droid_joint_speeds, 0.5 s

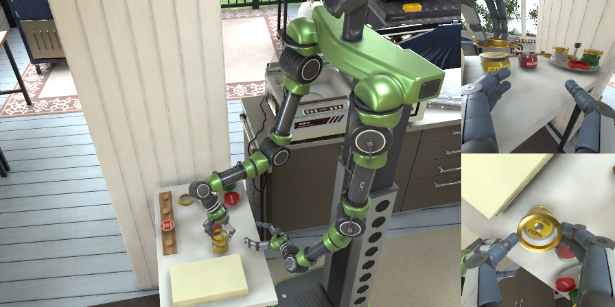R joints -11 11 79 35 -111 63, 478 -88 956, 0 0 -100, 70 -71 0, 63, tips 0 -39 145, 12 42 146, -12 41 147. L joints -34 -4 40 121 -69 -60, 332 -91 898, 68 -73 -1, -73 -68 -1, 88, tips 0 53 146, 12 -52 147, -12 -52 147. Torso joints 831. Base. Camera 764 1060 2336, -23 -74 -63, -94 33 -5

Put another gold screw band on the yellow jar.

[-0.02, 0.04, -0.10, -0.08, -0.05, -0.16, 0.61, 0.000, 0.000, 0.000, 0.000, 0.000, 0.000, 0.000, 0.000, 0.000, 0.00, 0.00, 0.00, 0.00, 0.00, 0.00, 0.30, 0.000, 0.000, 0.000, 0.000, 0.000, 0.000, 0.000, 0.000, 0.000, 0.000, 0.000, 0.000, 0.000]
